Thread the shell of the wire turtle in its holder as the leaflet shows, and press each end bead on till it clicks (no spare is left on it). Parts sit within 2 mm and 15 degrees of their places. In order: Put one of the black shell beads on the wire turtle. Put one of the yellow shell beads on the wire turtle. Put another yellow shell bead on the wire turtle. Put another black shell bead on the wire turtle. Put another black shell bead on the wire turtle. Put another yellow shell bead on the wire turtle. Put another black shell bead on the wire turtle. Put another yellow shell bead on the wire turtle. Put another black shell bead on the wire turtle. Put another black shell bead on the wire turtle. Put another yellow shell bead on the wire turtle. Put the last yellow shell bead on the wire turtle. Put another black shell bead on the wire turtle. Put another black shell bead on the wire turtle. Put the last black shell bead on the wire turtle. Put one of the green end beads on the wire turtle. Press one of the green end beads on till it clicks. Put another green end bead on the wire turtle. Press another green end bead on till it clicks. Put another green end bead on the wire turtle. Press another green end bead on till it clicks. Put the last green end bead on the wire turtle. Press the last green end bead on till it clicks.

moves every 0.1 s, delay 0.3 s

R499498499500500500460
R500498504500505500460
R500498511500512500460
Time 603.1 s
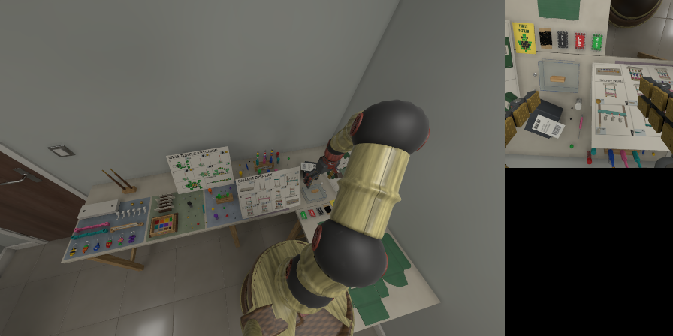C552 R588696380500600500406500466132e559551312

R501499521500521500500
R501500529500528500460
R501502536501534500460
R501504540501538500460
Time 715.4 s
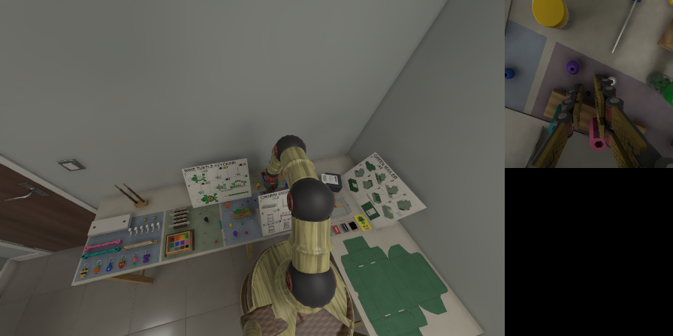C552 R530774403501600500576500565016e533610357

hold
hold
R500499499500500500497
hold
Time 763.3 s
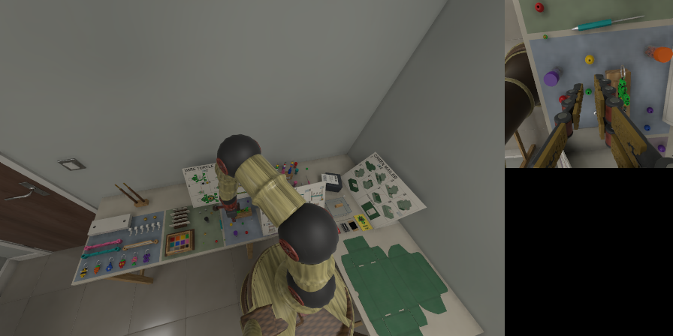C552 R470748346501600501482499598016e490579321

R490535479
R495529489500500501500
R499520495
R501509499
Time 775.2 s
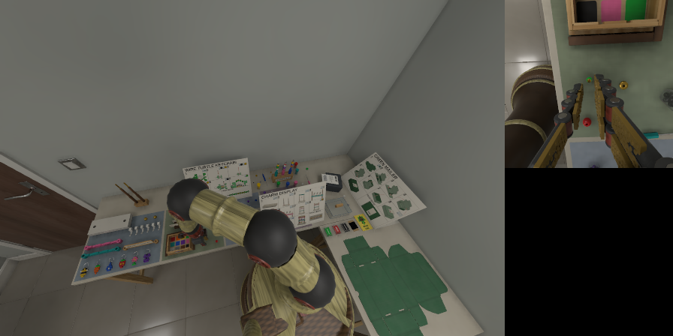C552 R428769320501600500478500597016e460601304

hold
R501505500
R501511499
R502512499
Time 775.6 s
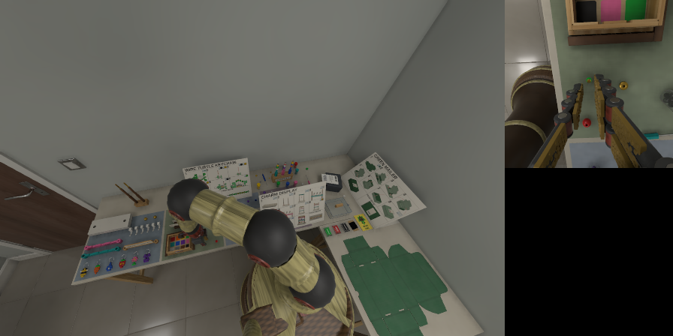C552 R427769321501600500478500597017e459601304

R501508499
hold
R501501499
hold
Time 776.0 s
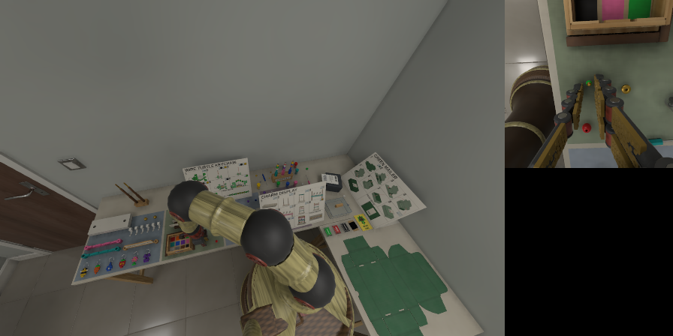C552 R427773321501600500478500597016e458605305

R501501499500500500492
hold
hold
hold
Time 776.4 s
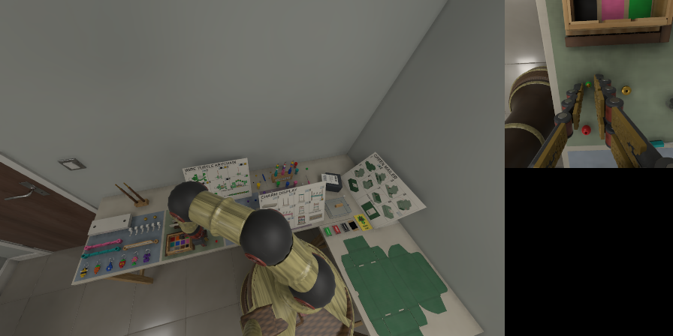C552 R427773321501600500478500597016e458605305

R502501499500500500493
R502500499
hold
R502500499500500500497
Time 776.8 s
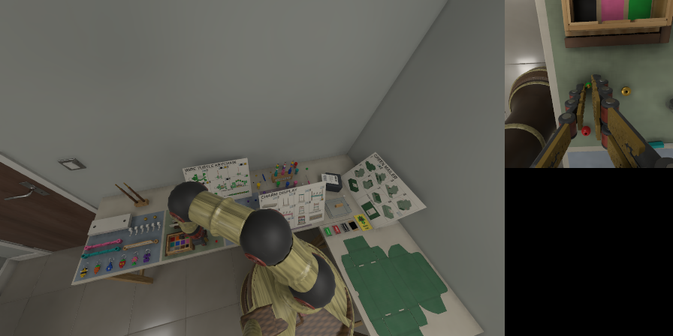C552 R427774321500600500478500597009e458605305

hold
hold
R503489500
R504476501
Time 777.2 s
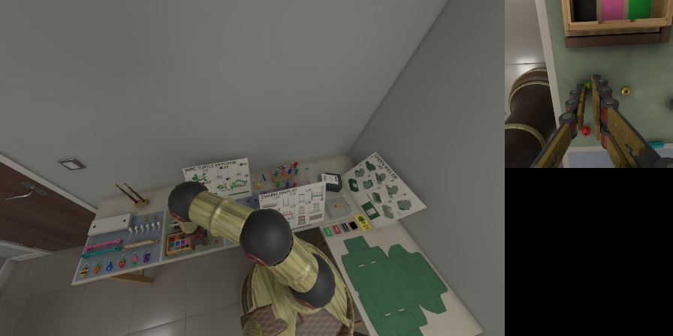C552 R427774321500600500478500597008e458605305

R508461506500500500500
R516455511
R526454520
R535459528
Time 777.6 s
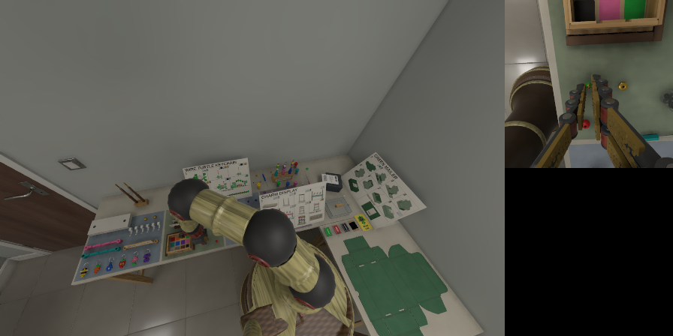C552 R428768321500600500478500597008e460602304

R543468534
R547477537
R549486539500499499500
R550491540
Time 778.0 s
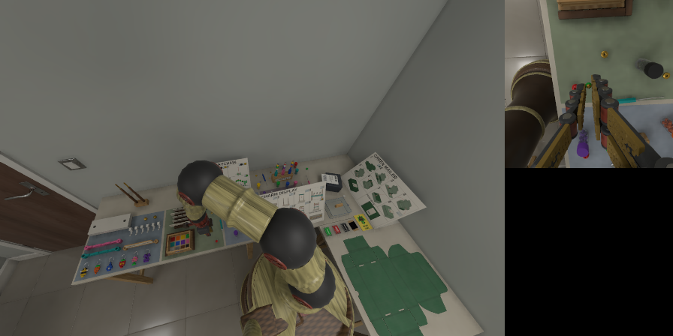C552 R438751331500600500478500597008e470586308

R551496540
R550498540
R547501537
R544503534
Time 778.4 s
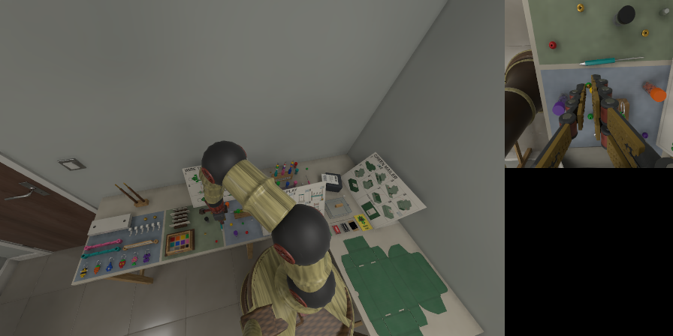C552 R457746346500600500477500597008e484580317

R539504530
R533504526
R525503519
R517502512
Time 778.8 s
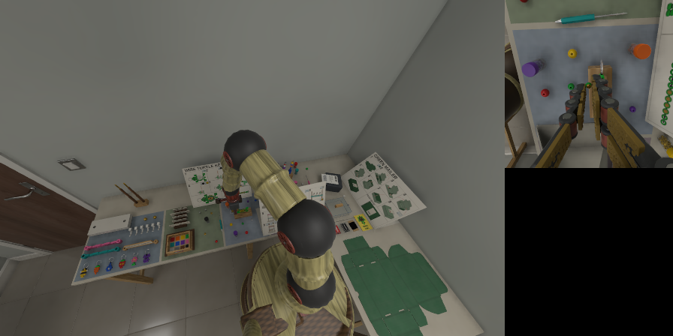C552 R475747360500600499477501597008e495580327

R509500506
hold
hold
hold
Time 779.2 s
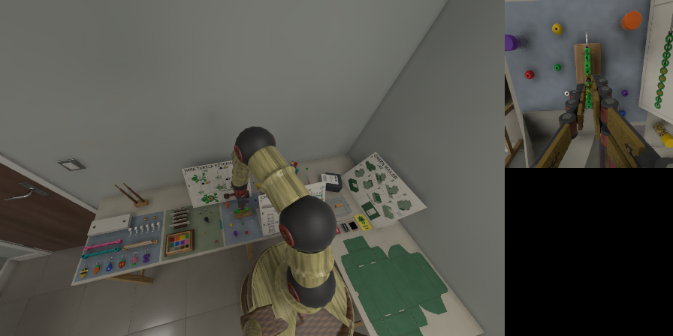C552 R483749367500600500477501597008e501582333

R501503499
R501507499
R501508498
R501505498
